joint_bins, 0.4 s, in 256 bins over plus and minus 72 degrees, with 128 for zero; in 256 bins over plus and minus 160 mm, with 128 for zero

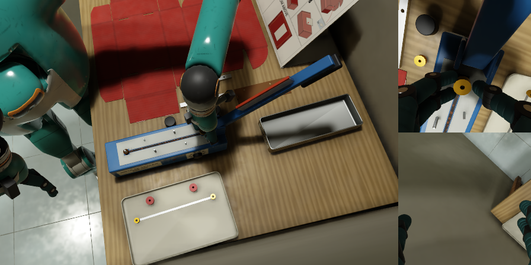R joints 121 41 -83 110 101 -107 -18, 392 -91 285, 20 -43 -88, -27 84 -48, 126, tips 0 -75 146, 12 74 147, -12 74 147. L joints 58 79 -51 115 -96 86 42, 407 316 97, 1 0 -100, 99 -13 1, 18, tips 0 18 145, 12 -16 146, -12 -17 146. Torso joints 474. Base. Camera 643 172 829, -30 17 -94, 58 81 -5

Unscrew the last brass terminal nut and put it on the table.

129 128 128 128 128 128 128 255 128 128 128 128 128 128 128 128 128 131 130 124 130 129 126 68 27 128 126 129 128 131 129 128 130 128 127 128 128 128
